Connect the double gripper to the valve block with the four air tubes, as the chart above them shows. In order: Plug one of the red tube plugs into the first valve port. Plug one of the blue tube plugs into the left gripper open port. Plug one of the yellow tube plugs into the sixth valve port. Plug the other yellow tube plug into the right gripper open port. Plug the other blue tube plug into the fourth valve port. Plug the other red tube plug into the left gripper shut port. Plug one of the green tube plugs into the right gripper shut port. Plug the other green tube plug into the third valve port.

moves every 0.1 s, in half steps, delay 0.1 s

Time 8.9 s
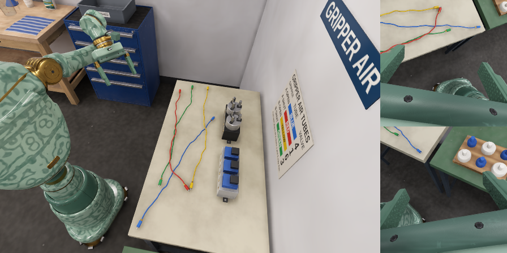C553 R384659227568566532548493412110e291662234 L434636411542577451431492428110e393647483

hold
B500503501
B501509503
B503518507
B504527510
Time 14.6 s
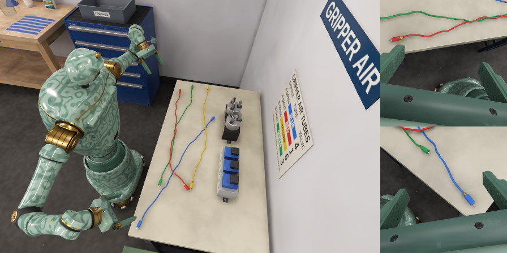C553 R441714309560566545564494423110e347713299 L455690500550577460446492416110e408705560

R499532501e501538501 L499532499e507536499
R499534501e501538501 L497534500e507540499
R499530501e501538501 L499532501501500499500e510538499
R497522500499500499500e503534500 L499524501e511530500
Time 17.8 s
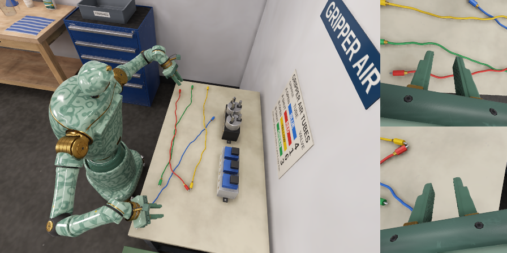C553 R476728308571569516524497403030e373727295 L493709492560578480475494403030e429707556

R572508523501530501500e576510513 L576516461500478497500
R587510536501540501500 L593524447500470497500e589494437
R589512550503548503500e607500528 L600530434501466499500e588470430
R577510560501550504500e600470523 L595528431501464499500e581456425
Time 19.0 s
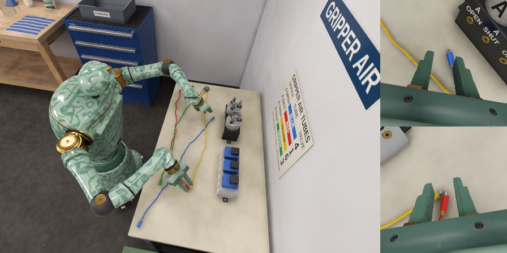C553 R504736338553574460439501421030e423696307 L537730457555576534554499416030e471688505

R469510549501540504500e547458558 L512536455503456497500e508496379
R474506539501530504500e534470545 L505528465501466499500e499502401
R480504528501520501500e522480532 L502520473501474499500e494504425
R487502515501512501500 L500510483e497504456
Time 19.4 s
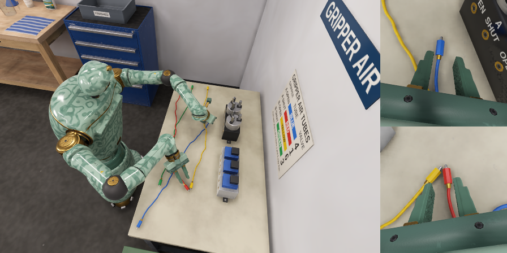C553 R499738347539576448420500440030e433687319 L540738448542575551577500436030e473687479

L499502493499496499500
hold
L497498500500500500500
hold
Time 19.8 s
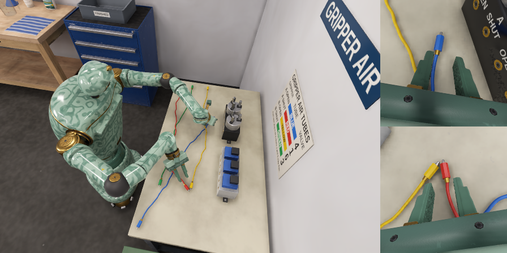C553 R498738348537576447418500443030e435685321 L540739447541575553580499439030e472687474

R499500499500500500490 L500498500
R503502492 L503504514
R508508479500498500500e493494493 L505510528e502494520
R512516475e492490491 L509520533e501494518
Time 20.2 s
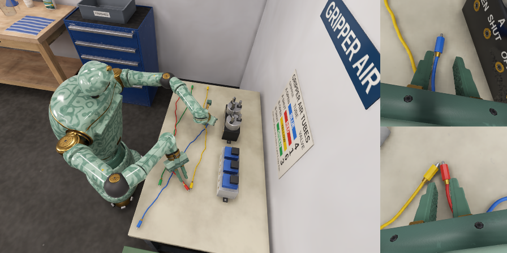C553 R499739347537576447418500443020e435685321 L540739449541575553579500439030e473687475

R513520473e494496494 L511526531e504502513
R512522478e497500497 L509528524e504510510
R509520483e500500500 L511524517
R506512492 L507514510
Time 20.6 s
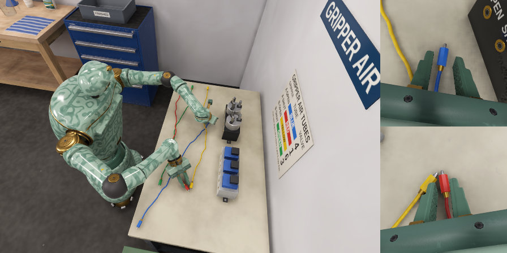C553 R501743342537576447418500442020e434684320 L543745455541575553579500439030e473688478

R502508496 L503508506
R499504496e497494497
R493500493e494484497
R493502496e496486498 L499498501
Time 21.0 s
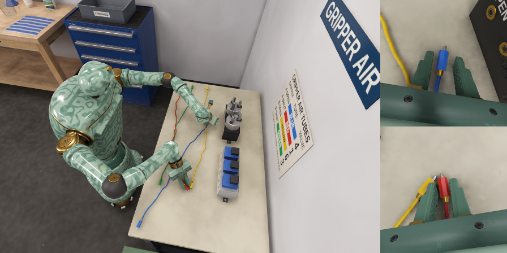C553 R502745340537576447418500442020e433684319 L544747456541575553579500439030e473689478

R496506498e499492501
R497508500
hold
hold
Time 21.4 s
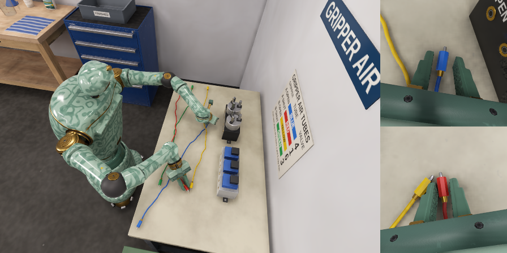C553 R501746340538576447419500442020e433682320 L544747456541575553579500439030e473689479

hold
hold
R500500500501500501480 L499498499500500500470
hold
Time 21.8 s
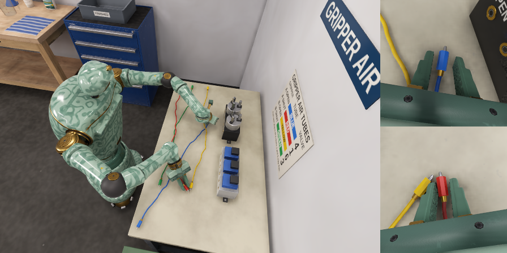C553 R501746340537576447419500442017e433682320 L544747456541575553579500439030e473689479

hold
hold
L499498501
R507488507500496500500 L507484504500508500500
R518474516500490500500 L517466509500518500500
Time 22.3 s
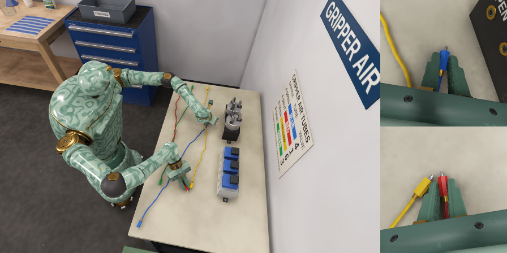C553 R501746340537577448419500442013e433682320 L544747456541575552579500439013e473689478

R531460529500484500500 L525454515500528500500
R542450540500478500500 L531448518500538500500
R555448555499472499500 L532452519499546499500
R566450569500466497500 L529460519499554499500
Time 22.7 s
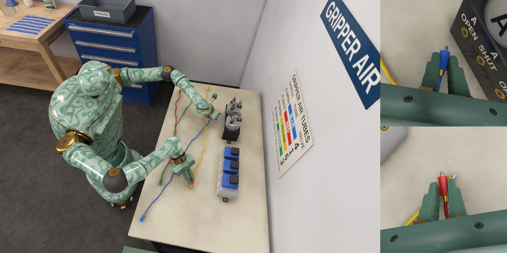C553 R509738347543577453427499432013e435679323 L550737458552575542562501422013e473684486

R572462581501460499500 L518472519500558497500
R572476586501458499500 L504482516500558497500
R570490591501456499500 L498492513499558499500
R567500596501454499500 L497502508497558500500
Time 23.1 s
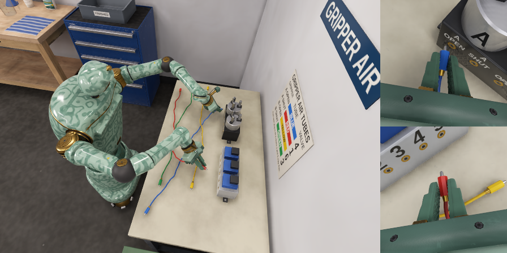C553 R525731364555577468450500414013e441679333 L553732462565574517525500403013e470682504

R558512589501460499500 L497510506500552500500
R545520576500466497500 L498514504500544500500
R530518554500474497500 L499510501499534499500
R519514537501482499500 L497508500499524499500
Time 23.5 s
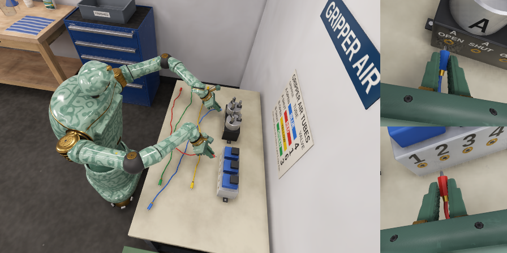C553 R537734381562577484475500403013e447685344 L553734463567574493489500401013e466686518

R509508521501490499500 L497502500500512500500
L499500501
hold
L499498501500500500500
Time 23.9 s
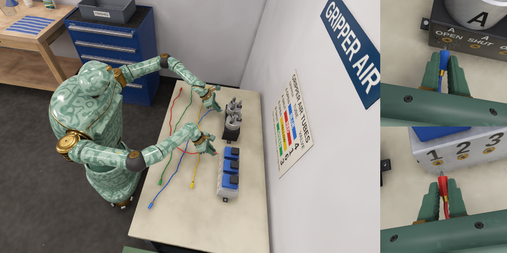C553 R539735385564576488481500402013e448688347 L552735463566574487481500402013e465688521

hold
hold
L497500500
R497498500
L497498500
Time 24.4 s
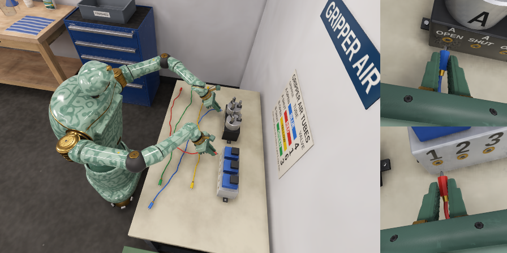C553 R539735385563576488481500402013e448688347 L552735463566574487481500402013e465688521

L497498500
hold
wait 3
R508500500500498500500 L506504497
R517500500 L514510495500498503500
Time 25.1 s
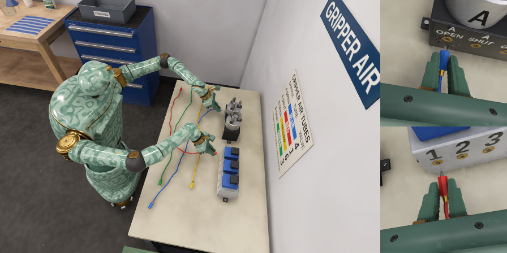C553 R539735385563576488481500402013e448688347 L552735463566574487481500402013e465688521

R517502500 L516510493
R514498500 L511502495
R513496499 L511496497
R516496499 L516496496
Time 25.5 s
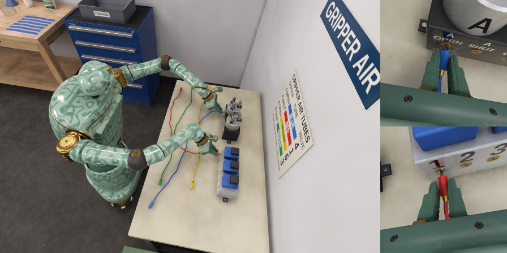C553 R543735385563577489482500402014e449689350 L556737462565575488482499402013e467689518

R521498496 L520498495
R524500496 L523498495
R521500496 L523498495
hold
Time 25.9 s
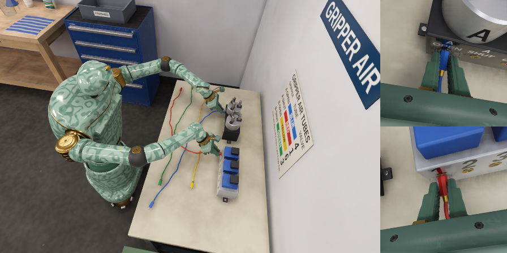C553 R545735384562577488481500402013e449690354 L558737462564576489483499401013e468690515

R509500497 L509500497
R503500500 L503500497
R500500500 L499500499
R497500500 L497500500
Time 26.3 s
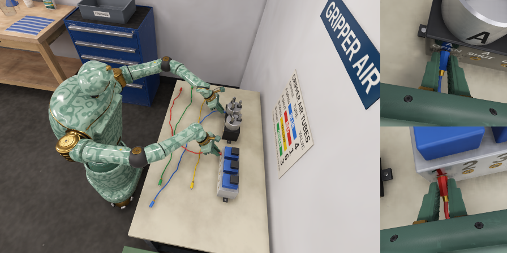C553 R545735384563577488482500402013e449690353 L558737462565576488483500401013e468690515

hold
R497498500
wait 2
R497498500500500500517 L497500500500500500517
hold
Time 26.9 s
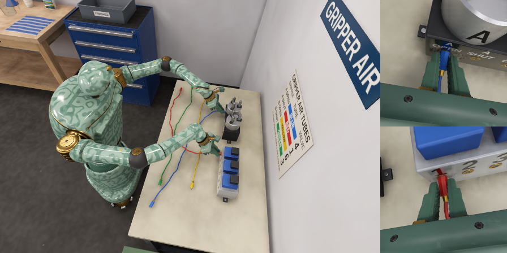C553 R545735384564576489482500402013e449690352 L558737462565575488483500402013e468690516

hold
hold
R494490500 L494488500
R487474501 L487474501
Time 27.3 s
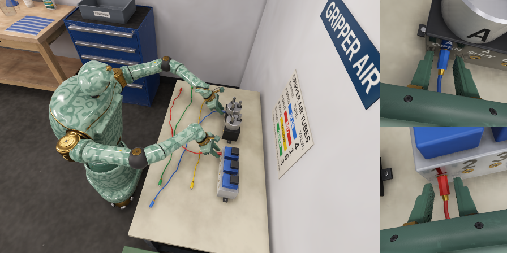C553 R545735384564576489482500402030e449690352 L558737462565575488483500402030e468690516

R482464495500506500500 L483464511500496500500
R481462483500516500500 L487462527500486500500
R482472464499530501500 L498470547500472500500
R484482443499546501500 L508482569500456500500
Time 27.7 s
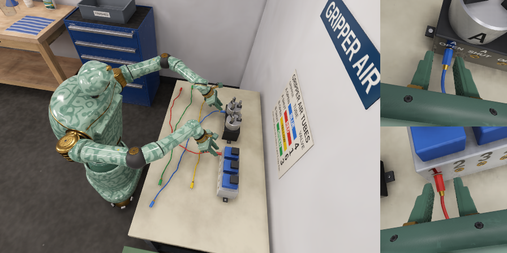C553 R541728382562576483474500403030e448685350 L555730466566575493490499401030e466686518

R483490433500554500500 L511492584500446500500e499482496
R479494432499558499500 L508496589500442500500e502480490
R474498436497560500500 L500498586501442501500
R470498440499560501500 L493500585501442501500
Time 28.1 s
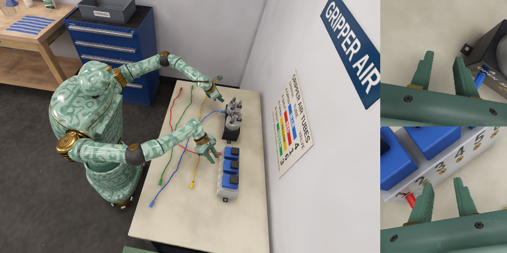C553 R537727368551576460439500421030e448682351 L558729483564575518529499404030e465683518

R463502447500560500500 L487502582500442500500
R459504451499560499500 L481504576500442500500
R454506458497560500500 L473508570501442501500
R453508465499560501500 L466512566501442501500
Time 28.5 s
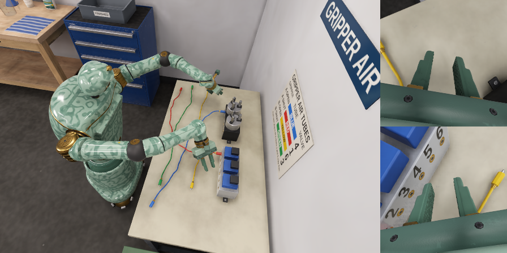C553 R529728357529576442411500455030e449681356 L555729500550575543566499424030e466681516

R450512473500560500500 L461514560501442501500
R445516480500560500500 L456516556501442501500
R445516489499554501500 L455516546501446501500
R452516496499548501500 L458516535501454501500
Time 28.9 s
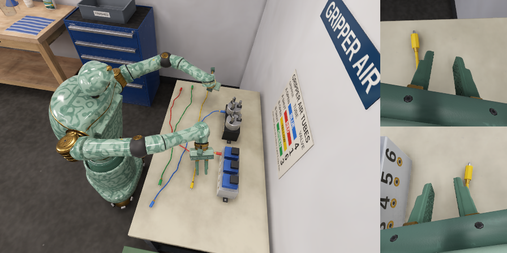C553 R519731351502576435400500497030e450683362 L547733513528575560591499458030e467681514

R460512499499540501500 L466512525501462501500
R469510502500530500500 L474510516501472501500
R480506502500518500500 L483504508500482500500
L491500503
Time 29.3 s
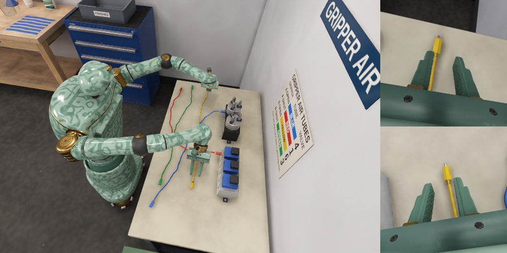C553 R511733351485576437403500523030e450686366 L540735518512575565598500482030e468682512

hold
hold
hold
R496516487 L495514513
R492536474 L495530527501500501500
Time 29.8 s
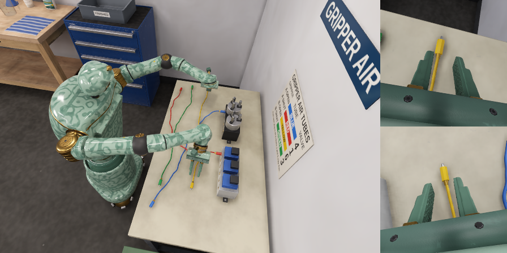C553 R511734351484576437403500524030e450686366 L540735519511575565599499484030e468682512

R492544469 L496538534
R492540472500498500500 L499538531
R492532477 L501532524
R493524481 L501522518
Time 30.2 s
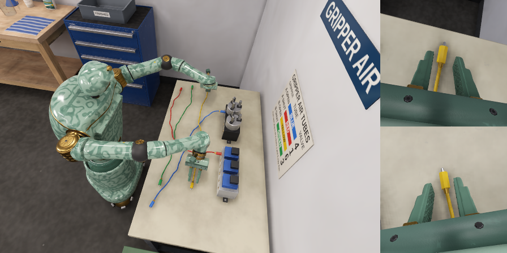C553 R509742346484576437403500524030e450689359 L540743525511574566599500484030e468687515

R496514487 L500514511
R497508494 L500508506
hold
R499500499
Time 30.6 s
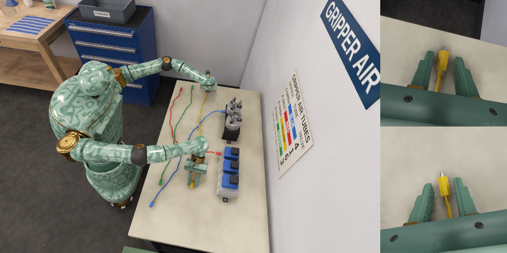C553 R509746343484576437403500523030e450690356 L540747528511574566599500484030e468689516

hold
hold
R497498500500500500469 L499498501500500500470
hold
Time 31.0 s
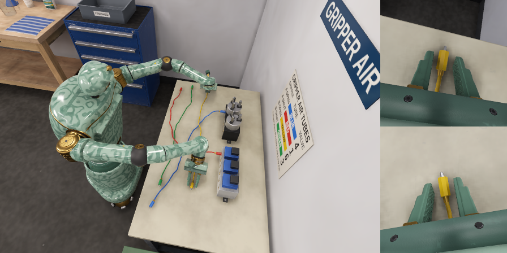C553 R509746343484576437403500523030e450691355 L540747527511574566599500484030e468689516

hold
hold
R501496499 L500496497500502500500
R507482493500492500500 L506484489500510500500
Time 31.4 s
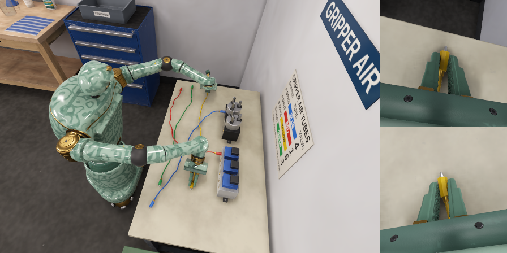C553 R509746343484576437403500523013e450690355 L540747528511575566599500483014e468689516

R514468483500482500500 L515470478500518500500
R523452475500472500500 L523454461500528500500
R532446470500462500500 L532446447499538499500
R539444468501454499500 L538444430499546499500
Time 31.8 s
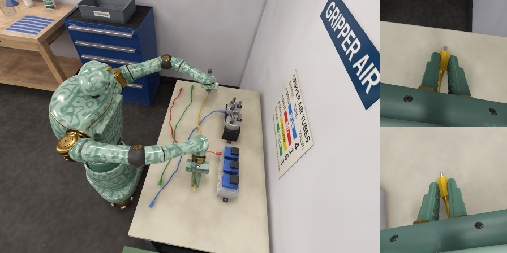C553 R513739339494576435400499508013e449686352 L544740521521575563595501468014e467686515

R542446468501450499500 L540448417499550499500
R542456474500448500500 L536456407500552497500
R541466480499446499500 L532466400500554497500
R538476485500446497500 L525478396500554500500
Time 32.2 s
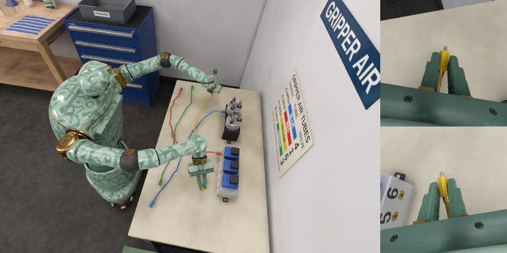C553 R522729333518576438404499471013e445679343 L552730503543574551576500435014e467681513

R536482491501446499500 L518484391500554500500
R531490498501446501500 L511490387499556499500
R524496505500446500500 L500496384499556499500
R515504510501446499500 L488502384499554499500
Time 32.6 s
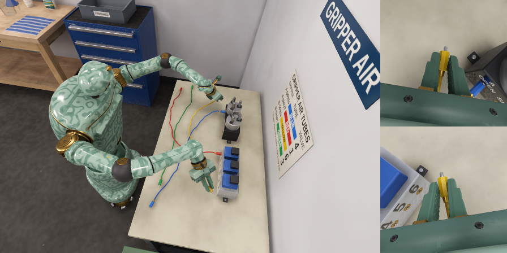C553 R529725331541576450423499436013e441678333 L556727479560575530544500410014e468680510

R505510514503446500500 L480504381499554499500
R500520517503446500500 L474506381499554499500
R498530521500446500500 L474510383499552501500
R500534520500452500500 L479522401499544501500
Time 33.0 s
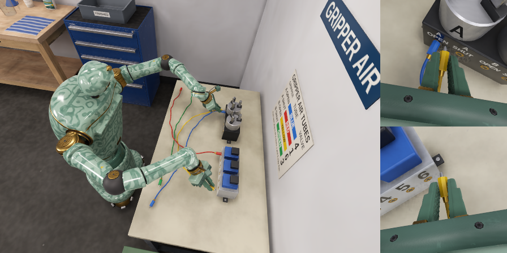C553 R531728334558576470455500411013e435681322 L551728453567574504506500400014e469682508

R500528517503460500500 L486534425497532500500
R500520514503472500500 L490534449499522499500e507516485
R498510510500482500500 L492524469500514500500
R497504506500490500500 L493512484500508500500
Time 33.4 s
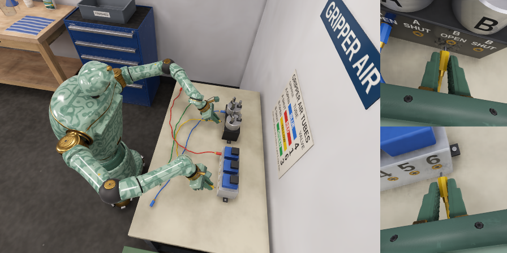C553 R531734338564576487479500402013e431687316 L548735438566574489484500401014e471686504

hold
hold
hold
R506504500 L508504500
R514508500 L516508499
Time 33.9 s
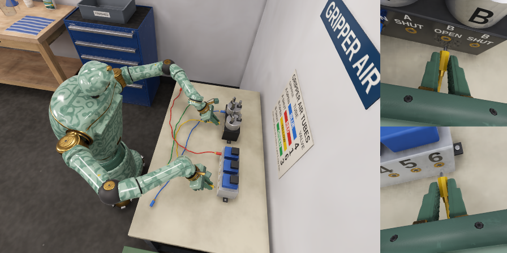C553 R531734338564576488482500402013e430688315 L548736437566574488482500402014e471686503

R517506500 L516506499
R513500499 L513500499
R513496499 L513496499
R516496499 L514498497
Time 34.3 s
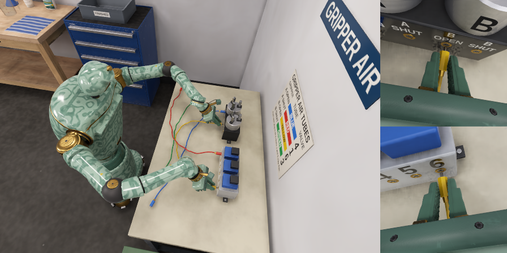C553 R534736338564576488482500402013e432689317 L551737437566574488482500402014e472688501

R520500498 L521500496
R524500496 L526500495
R521500496
hold
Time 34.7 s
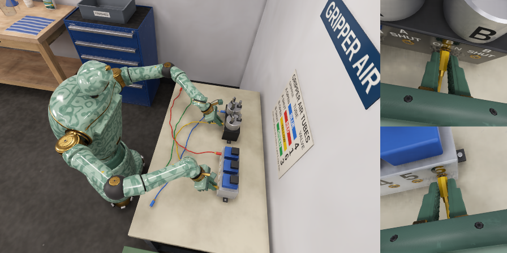C553 R536735337563577488482500402013e435689320 L554737436565575488483500402014e472689498

R507500499 L509500497
R503500500 L504500499
R499500501 L500500500
R496500501 L497500500
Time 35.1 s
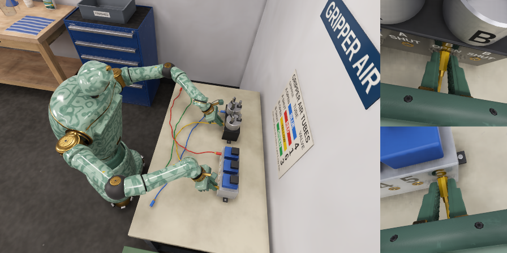C553 R537735337564576488482500402013e435689320 L554737436565575488482500402014e473688498

hold
hold
R497500500501500501516 L497500500500500500516
hold
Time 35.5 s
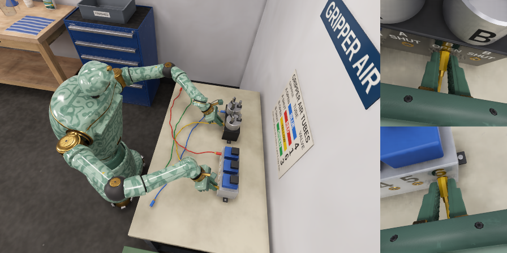C553 R537735337564576488482500402013e434689319 L554737436566574488482500402014e472688499

hold
hold
R497494500 L499496501
R490480501 L493484501
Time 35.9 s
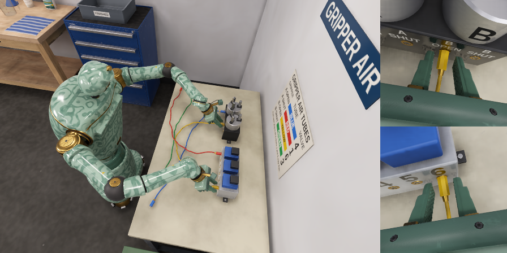C553 R537736337564576489482501402029e434690319 L554737436566574488482500402030e472688499

R482466501499502499500 L484470504
R475462494499510499500 L476462518500492500500
R469466482500522500500 L474462536499484501500
R464476468501538501500 L472474563499470501500
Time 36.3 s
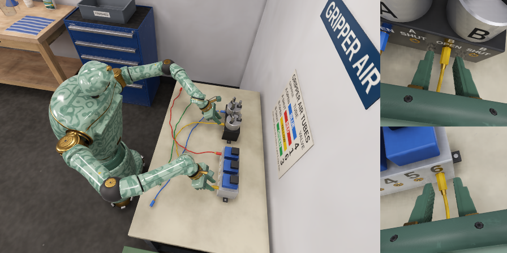C553 R533729336564576485477500403029e432686317 L550731439566574490486500401030e471685502

R456488457501552501500 L468488588500456503500
R447494454501558501500 L461496598498450504500
R441494456501560501500 L455498601498448504500
R436496462501560501500 L450498601498448504500
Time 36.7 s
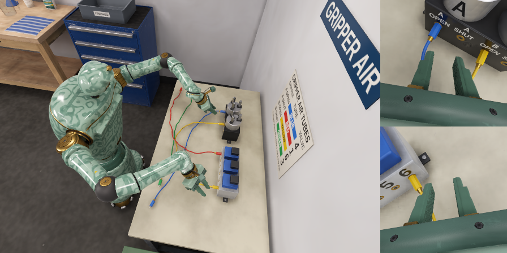C553 R523727328553577464443502418029e429681315 L543729457565575510517498402030e468680511

R429498469501560501500 L443500599500446503500
R421500473500560503500 L437502596500446503500
R417502477500560503500 L433504592498448504500
R414506485501560501500 L426506590498448504500
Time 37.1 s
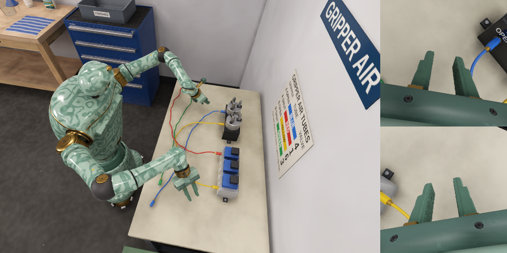C553 R507727321533578446414502450029e427676315 L531729478556577532553497415030e463676520

R412506493501560501500e499492501 L422508586500446506500e472482535
R409510501503560503500e498478507 L416510580500446506500
R408512508503560503500 L412512576500446503500
R408512516500562503500 L408516572500448503500
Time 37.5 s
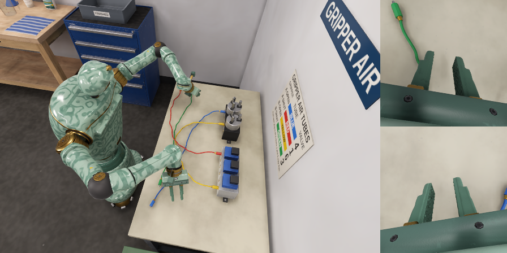C553 R489729321507579439400502491029e426673315 L515731496538578549580497441030e457674529

R409514524501560504500 L408518566500448506500
R420514527503552503500 L415516553500452506500
R433512525501544501500 L426512541498460504500
R449510524501536501500e501496504 L441508531500470503500e486504514
